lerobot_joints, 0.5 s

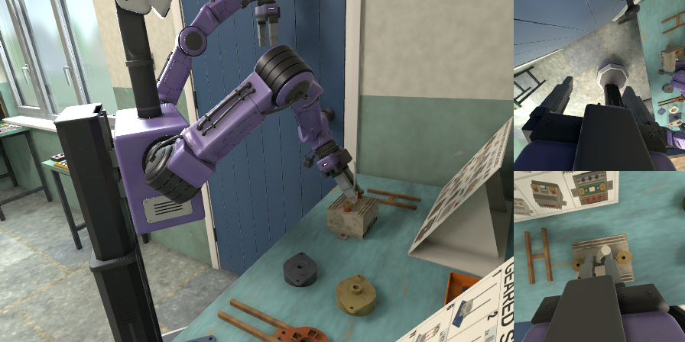R joints 133 16 40 104 -60 -85 152, 541 -187 109, 33 -47 -82, -82 -57 0, 22. L joints 153 6 1 35 68 -164 69, 508 300 503, 0 0 -100, 0 -100 0, 94. Torso joints 670. Base. Camera 25 -925 543, 29 88 -37, 94 -34 -8
{"right_j1.pos": 132.5, "right_j2.pos": 16.2, "right_j3.pos": 40.1, "right_j4.pos": 104.1, "right_j5.pos": -59.8, "right_j6.pos": -85.2, "right_j7.pos": 152.0, "right_grip.pos": 23, "left_j1.pos": 152.8, "left_j2.pos": 5.7, "left_j3.pos": 1.2, "left_j4.pos": 34.6, "left_j5.pos": 67.5, "left_j6.pos": -163.6, "left_j7.pos": 69.4, "left_grip.pos": 100, "t1.pos": 670.0, "forward.pos": 0.0, "left.pos": 0.0, "turn_left.pos": 0.0}

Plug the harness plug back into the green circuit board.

{"right_j1.pos": 130.0, "right_j2.pos": 16.2, "right_j3.pos": 40.1, "right_j4.pos": 103.5, "right_j5.pos": -61.8, "right_j6.pos": -84.5, "right_j7.pos": 152.8, "right_grip.pos": 0, "left_j1.pos": 152.0, "left_j2.pos": 5.6, "left_j3.pos": 1.3, "left_j4.pos": 33.6, "left_j5.pos": 68.6, "left_j6.pos": -164.8, "left_j7.pos": 70.5, "left_grip.pos": 100, "t1.pos": 670.4, "forward.pos": 0.0, "left.pos": 0.0, "turn_left.pos": 0.0}
